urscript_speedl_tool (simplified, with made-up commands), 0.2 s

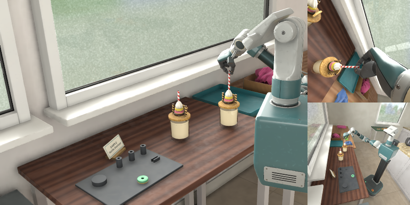R 316 536 1678, 26 88 39, -78 -5 63, 0, tips 15 36 125, 16 56 125, 6 43 72, -10 40 64, -21 39 58. Base. Camera 816, -2 37 93, 100 6 0

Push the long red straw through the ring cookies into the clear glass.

speedl(in_tool([0.049, -0.005, 0.094, -0.02, -0.02, 0.01]), a=5)
rq_move(255)
set_thumb([0.000, 0.000, 0.000])
set_index([0.000, 0.000, 0.000])
set_middle([0.000, 0.000, 0.000])
set_ring([0.000, 0.000, 0.000])
set_little([0.000, 0.000, 0.000])
set_base([0.000, 0.000, 0.00])
